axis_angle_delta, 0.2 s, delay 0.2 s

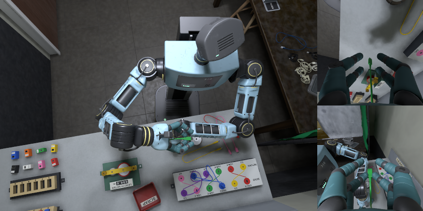R 402 -92 559, 0 91 -42, 100 0 0, 24, tips 19 -20 131, 19 20 131, -19 12 131, -19 -12 131. L 375 -127 151, 13 -22 -97, 87 49 1, 29, tips 19 23 131, 19 -23 131, -19 -23 131, -19 22 131. Base. Camera 453 -190 1209, -25 0 -97, 0 100 0

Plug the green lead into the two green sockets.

right position: 0.0 0.0 0.0; rotation: -0.95 0.02 0.30 0.1; gripper: 2.4; index: 0.0 0.0 0.0; middle: 0.0 -1.5 -0.7; ring: 0.0 1.5 -0.7
left position: 2.4 -1.2 -3.6; rotation: -0.02 0.01 -1.00 28.1; gripper: 3.0; thumb: 0.0 0.0 0.0; index: 0.0 0.0 0.0; middle: 0.0 0.0 0.0; ring: 0.0 0.0 0.0
base: 0.0 0.0 0.0
